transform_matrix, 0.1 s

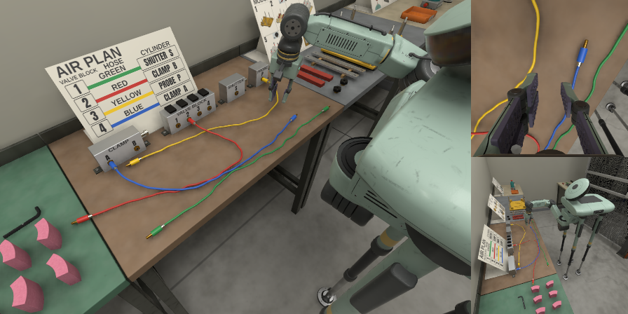R 609 -195 116, 12 -4 -99, -92 -37 -10, 30. Base. Camera 167 397 608, 51 -44 -74, -68 -74 -2
matrix: 0.363 -0.924 0.119 0.609 -0.929 -0.370 -0.036 -0.195 0.077 -0.098 -0.992 0.116; gripper: 0.030
base: 0.000 0.000 0.000

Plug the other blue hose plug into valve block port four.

matrix: 0.243 -0.969 0.038 0.584 -0.970 -0.243 -0.018 -0.225 0.026 -0.033 -0.999 0.110
